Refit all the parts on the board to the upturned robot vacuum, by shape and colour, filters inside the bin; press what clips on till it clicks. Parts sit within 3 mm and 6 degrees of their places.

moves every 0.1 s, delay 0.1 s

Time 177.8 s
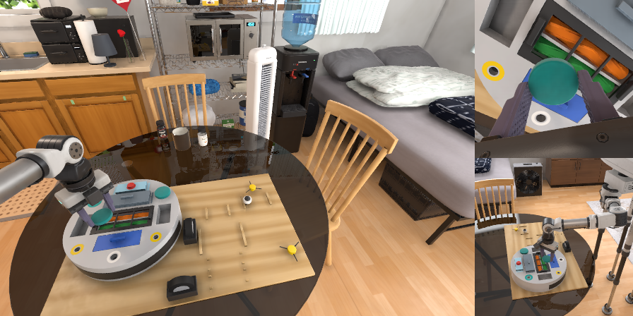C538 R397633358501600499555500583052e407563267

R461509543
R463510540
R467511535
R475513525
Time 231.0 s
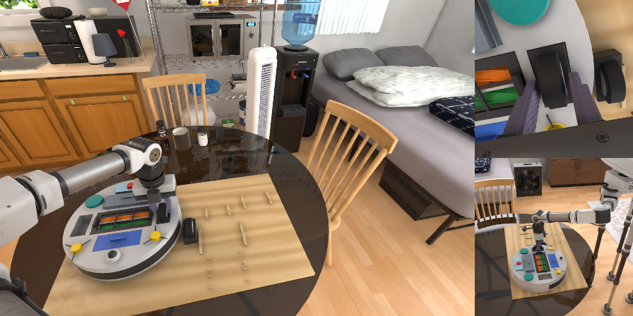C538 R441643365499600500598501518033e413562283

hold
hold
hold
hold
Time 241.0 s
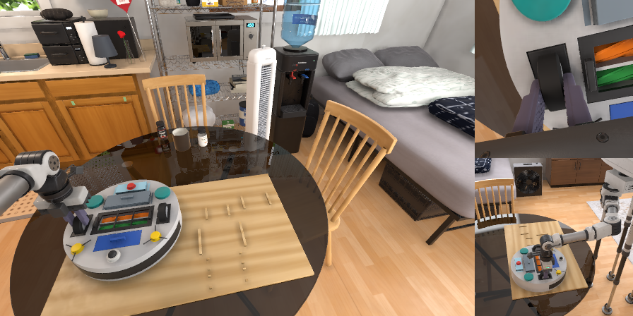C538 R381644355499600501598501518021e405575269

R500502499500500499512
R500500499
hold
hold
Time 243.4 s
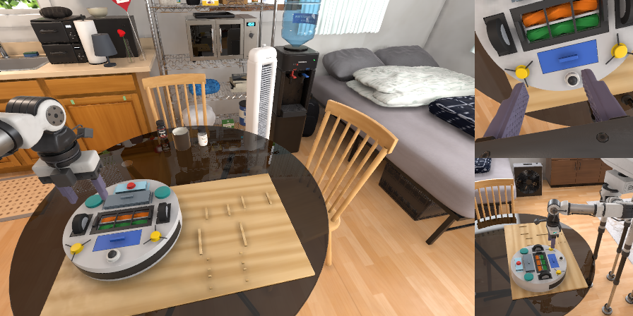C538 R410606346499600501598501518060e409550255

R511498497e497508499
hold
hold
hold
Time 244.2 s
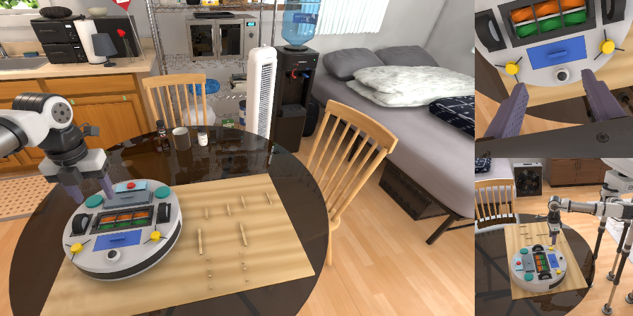C538 R413606345500600500598500518060e409552255

hold
hold
hold
hold
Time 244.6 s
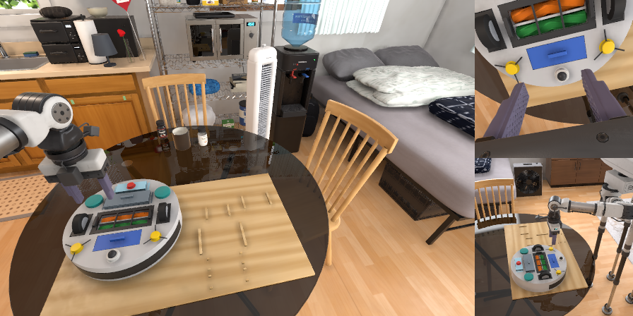C538 R413606345500600500598500518060e409552255

hold
hold
hold
hold
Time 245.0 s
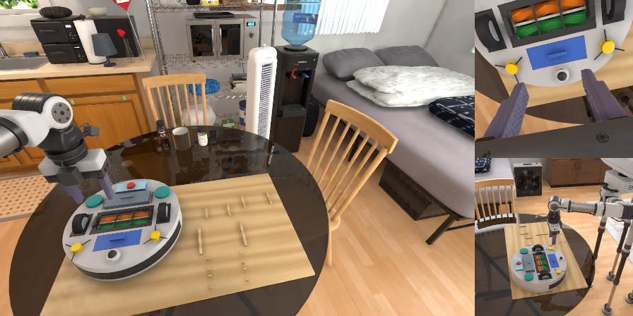C538 R413606345500600500598500518060e409552255

hold
hold
hold
hold
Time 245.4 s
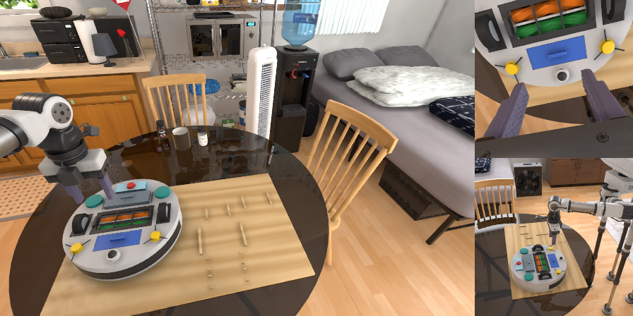C538 R413606345500600500598500518060e409552255

hold
hold
hold
hold
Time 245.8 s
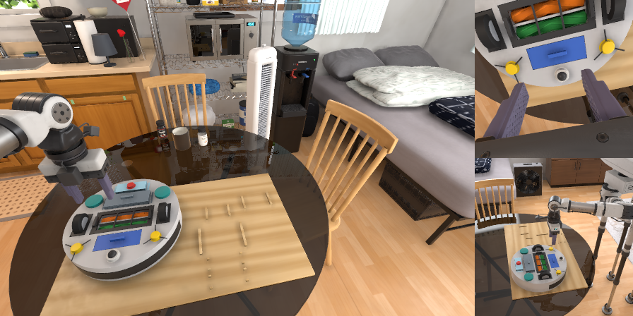C538 R413606345500600500598500518060e409552255

hold
hold
hold
hold
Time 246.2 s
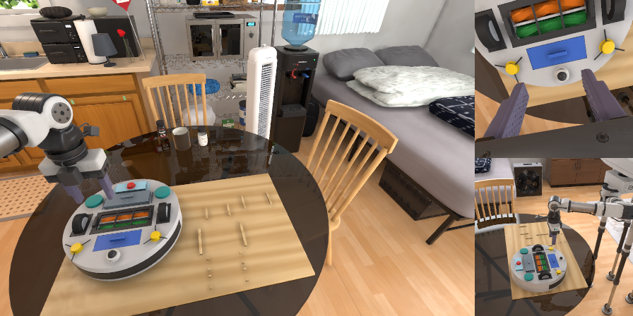C538 R413606345500600500598500518060e409552255

hold
hold
hold
hold
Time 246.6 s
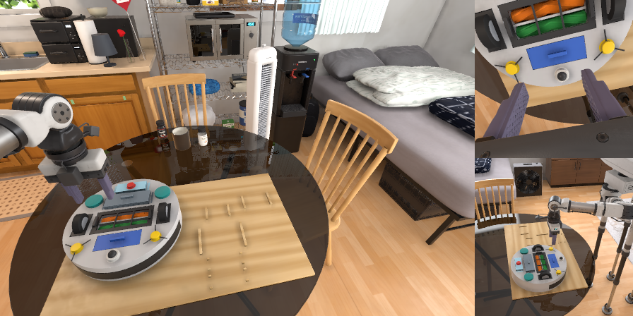C538 R413606345500600500598500518060e409552255

hold
hold
hold
hold
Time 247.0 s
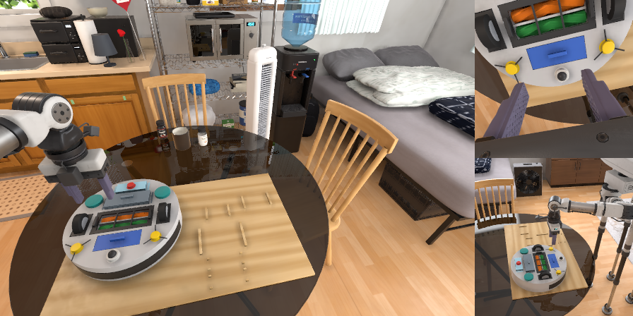C538 R413606345500600500598500518060e409552255

hold
hold
hold
hold
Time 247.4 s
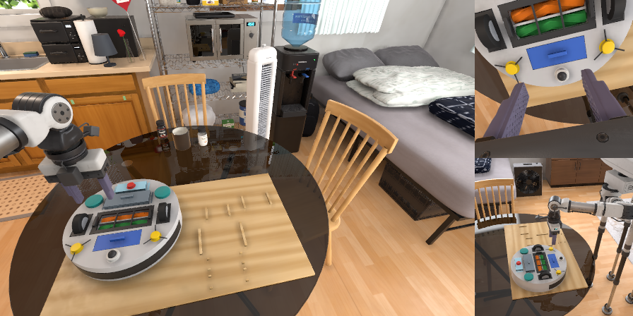C538 R413606345500600500598500518060e409552255

hold
hold
hold
hold
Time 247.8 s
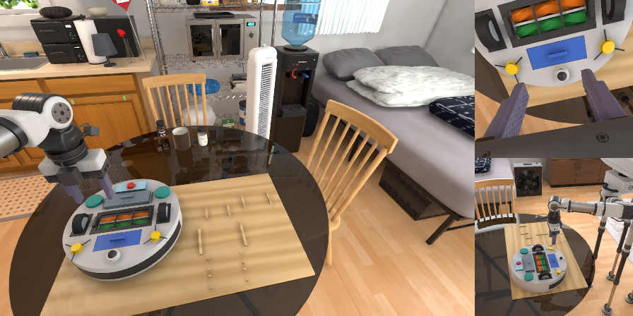C538 R413606345500600500598500518060e409552255

hold
hold
hold
hold
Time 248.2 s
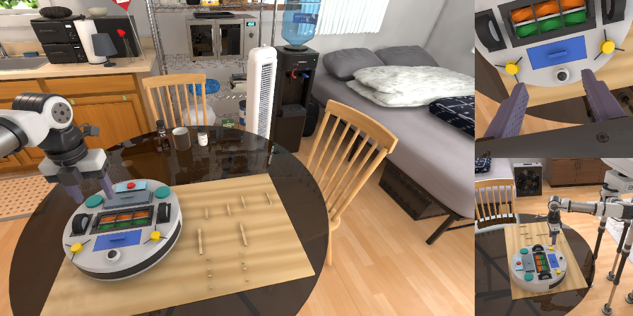C538 R413606345500600500598500518060e409552255

hold
hold
hold
hold
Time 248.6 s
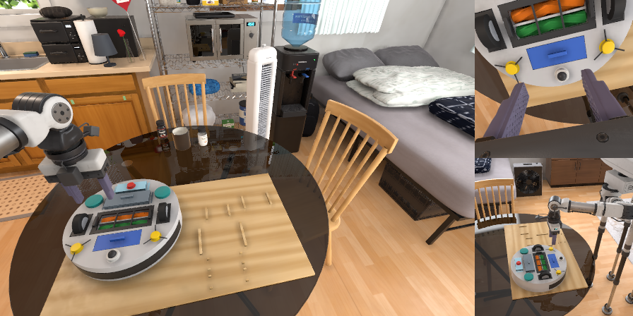C538 R413606345500600500598500518060e409552255

hold
hold
hold
hold
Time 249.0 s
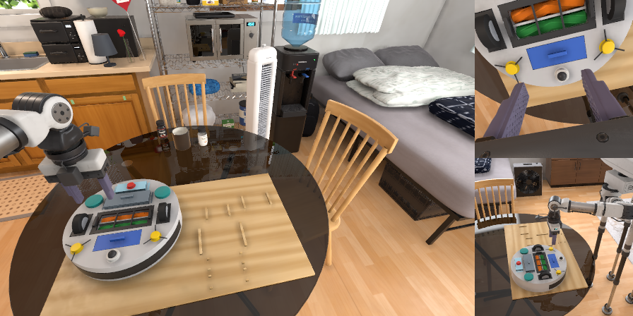C538 R413606345500600500598500518060e409552255

hold
hold
hold
hold
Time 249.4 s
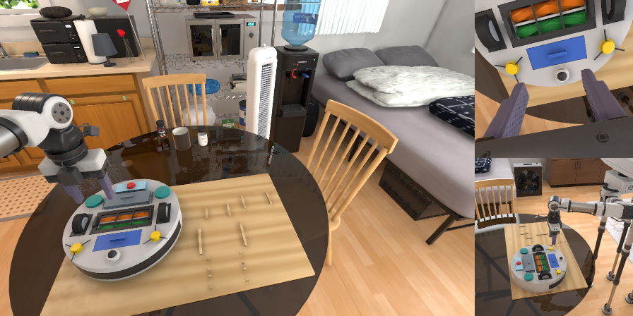C538 R413606345500600500598500518060e409552255

done
